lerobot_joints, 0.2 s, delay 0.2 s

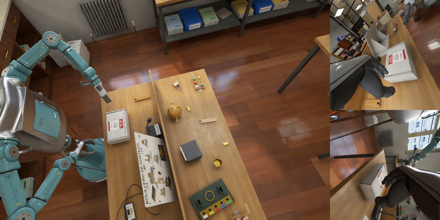R joints -1 71 -48 137 7 -25 -14, 306 -188 166, 65 -1 -76, 7 100 5, 40, tips 15 19 125, 21 74 125, 5 74 125. L joints 104 40 -140 103 -61 9 147, 439 151 179, 2 -4 -100, -42 91 -4, 40, tips 16 -19 124, 21 -74 125, 4 -74 125. Torso joints 488. Base. Camera 787 -652 1311, 4 45 -89, 96 -26 -10
{"right_j1.pos": -0.7, "right_j2.pos": 70.8, "right_j3.pos": -47.6, "right_j4.pos": 137.3, "right_j5.pos": 6.7, "right_j6.pos": -25.0, "right_j7.pos": -13.5, "right_grip.pos": 42, "right_thumb_x.pos": 15.0, "right_thumb_y.pos": 19.2, "right_thumb_z.pos": 124.6, "right_index_x.pos": 21.2, "right_index_y.pos": 74.4, "right_index_z.pos": 125.3, "right_middle_x.pos": 4.5, "right_middle_y.pos": 74.5, "right_middle_z.pos": 125.2, "left_j1.pos": 103.5, "left_j2.pos": 39.7, "left_j3.pos": -139.7, "left_j4.pos": 102.5, "left_j5.pos": -60.6, "left_j6.pos": 8.9, "left_j7.pos": 146.6, "left_grip.pos": 42, "left_thumb_x.pos": 15.5, "left_thumb_y.pos": -18.8, "left_thumb_z.pos": 124.1, "left_index_x.pos": 21.4, "left_index_y.pos": -74.3, "left_index_z.pos": 125.0, "left_middle_x.pos": 4.1, "left_middle_y.pos": -74.2, "left_middle_z.pos": 125.0, "t1.pos": 488.1, "forward.pos": 0.0, "left.pos": 0.0, "turn_left.pos": 0.0}

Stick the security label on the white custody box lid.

{"done": true}
